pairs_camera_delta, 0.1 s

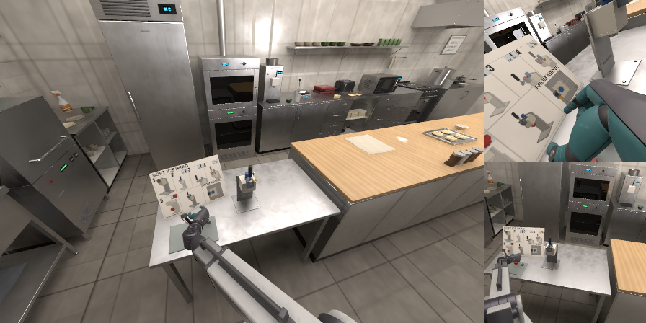R -260 274 906, -61 0 79, 74 -36 57, 30, tips 15 13 122, 15 81 123, 6 36 86, -9 31 79, -18 32 70. Base. Camera 876, 0 -80 -59

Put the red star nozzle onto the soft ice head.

position x=+6 y=+31 z=-12 rotation rx=-3.9 ry=+8.2 rz=-0.2 grip=+1 thumb thumb_x=+0 thumb_y=+0 thumb_z=+0 index index_x=+0 index_y=+0 index_z=+0 middle middle_x=+0 middle_y=+0 middle_z=+1 ring ring_x=+0 ring_y=+0 ring_z=-1 little little_x=+0 little_y=+0 little_z=+0 | base forward=+0 left=+0 turn_left=+0.0
